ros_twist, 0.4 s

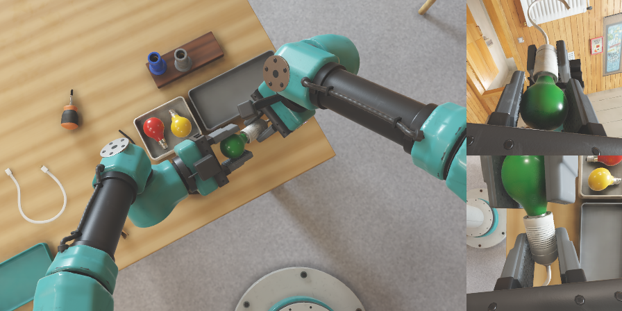R 643 -27 175, -13 56 -82, 96 29 4, 27. L 626 26 191, 19 -97 -12, 91 13 40, 44. Camera 490 86 964, 15 -6 -99, -36 -93 0

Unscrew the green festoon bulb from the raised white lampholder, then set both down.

right_twist: {linear: {x: 0.000, y: 0.000, z: 0.000}, angular: {x: 0.00, y: 0.00, z: 0.00}}
right_gripper: {position: 0.000}
left_twist: {linear: {x: 0.004, y: 0.001, z: 0.001}, angular: {x: -0.45, y: 1.36, z: 0.53}}
left_gripper: {position: 0.038}
